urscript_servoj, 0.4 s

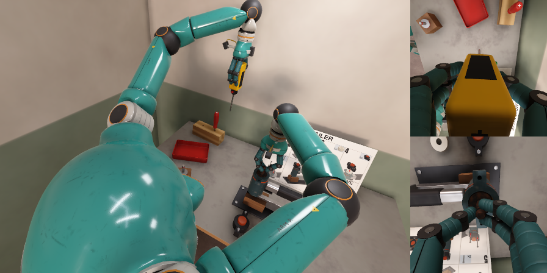R joints 109 20 -74 68 97 -93 -57, 482 84 225, -1 0 -100, -63 78 0, 1, tips 0 -11 145, 12 8 146, -12 7 146. L joints 138 78 -100 74 -62 110 58, 467 360 464, -1 1 -100, 83 55 0, 36, tips 0 28 145, 12 -25 146, -12 -25 147. Torso joints 467. Base. Camera 29 -291 754, 35 71 -61, 92 -38 8
servoj([1.9082, 0.3466, -1.2831, 1.1912, 1.6911, -1.6199, -1.0003]) # right
rq_move(253) # right
set_thumb([0.000, -0.011, 0.145]) # right
set_index([0.012, 0.008, 0.146]) # right
set_middle([-0.012, 0.007, 0.146]) # right
servoj([2.4030, 1.3625, -1.7409, 1.2991, -1.0834, 1.9208, 1.0137]) # left
rq_move(182) # left
set_thumb([0.000, 0.028, 0.145]) # left
set_index([0.012, -0.025, 0.146]) # left
set_middle([-0.012, -0.025, 0.147]) # left
set_torso([0.467])
set_base([0.000, 0.000, 0.0000])

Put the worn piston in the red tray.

servoj([2.0519, 0.3602, -1.2412, 1.1005, 1.7885, -1.7294, -1.0431]) # right
rq_move(255) # right
set_thumb([0.000, -0.004, 0.142]) # right
set_index([0.012, 0.003, 0.144]) # right
set_middle([-0.012, 0.002, 0.144]) # right
servoj([2.4137, 1.3644, -1.7374, 1.2978, -1.0845, 1.9288, 1.0157]) # left
rq_move(213) # left
set_thumb([0.000, 0.004, 0.137]) # left
set_index([0.012, -0.005, 0.140]) # left
set_middle([-0.012, -0.007, 0.141]) # left
set_torso([0.466])
